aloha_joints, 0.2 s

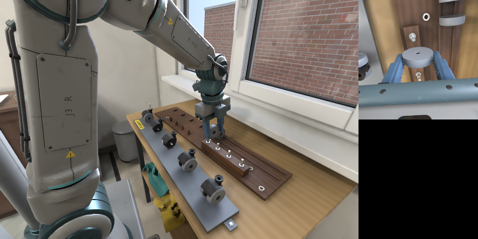R joints -7 7 11 115 -4 50 -76, 473 124 98, 14 1 -99, 98 11 15, 49. Torso joints 286. Camera 161 -264 407, 37 80 -47, 90 -43 -3
[-0.127, 0.118, 0.195, 2.004, -0.072, 0.881, -1.320, 0.44, 0.286]

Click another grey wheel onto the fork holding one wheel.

[-0.177, 0.017, 0.232, 2.142, -0.068, 0.856, -1.213, 0.33, 0.286]
